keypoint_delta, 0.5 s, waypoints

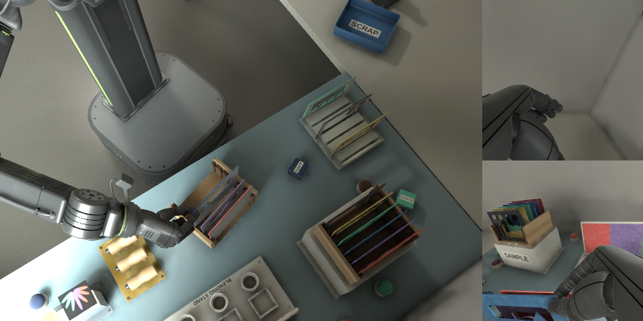R -104 879 221, 57 62 53, 66 4 -75, 0, tips 13 34 105, 14 45 106, 6 37 56, -8 35 50, -18 34 46. L 217 616 662, 46 50 -73, -85 2 -52, 81, tips 13 10 103, 18 -89 104, 3 -89 105, -11 -90 102, -24 -88 86. Base. Camera 1030, -1 94 35, 100 1 0

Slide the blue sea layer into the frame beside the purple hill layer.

R496540496504493503504492503t501506498i501493498m500500501r500500500l500500500 L500500501501500499501500499 B500500500
